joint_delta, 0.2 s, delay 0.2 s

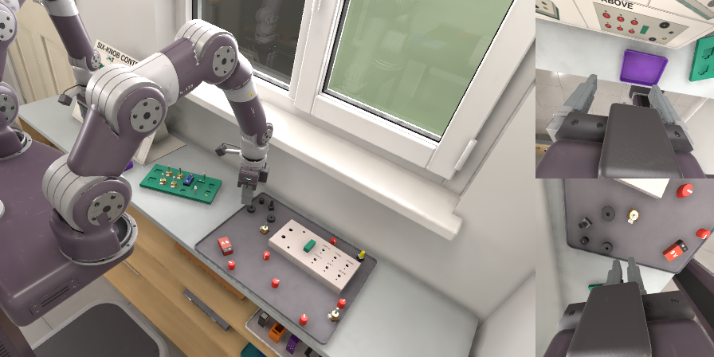R joints 4 33 27 90 1 29 57, 466 -219 834, 0 1 -100, -88 -47 -1, 14. L joints 21 23 21 119 -1 18 -20, 354 299 861, 0 0 -100, 0 -100 0, 94. Torso joints 671. Base. Camera -137 -637 1507, 67 40 -63, 60 -79 13

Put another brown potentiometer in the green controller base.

R600555493448493502425500 L500500500500499500501500 B500500500
